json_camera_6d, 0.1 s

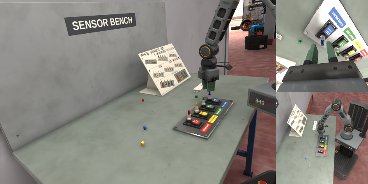R 358 -22 926, 13 93 35, 22 31 -92, 28. Base. Camera 435, -13 -93 -34
{"arm": {"position": [0.358, -0.022, 0.926], "rotation": [0.968, -0.191, 0.162, 0.217, 0.314, -0.924], "gripper": 0.028}, "base": [0.000, 0.000, 0.000]}

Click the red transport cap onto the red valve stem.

{"arm": {"position": [0.329, -0.041, 0.932], "rotation": [0.921, -0.227, 0.318, 0.377, 0.304, -0.875], "gripper": 0.028}, "base": [0.000, 0.000, 0.000]}
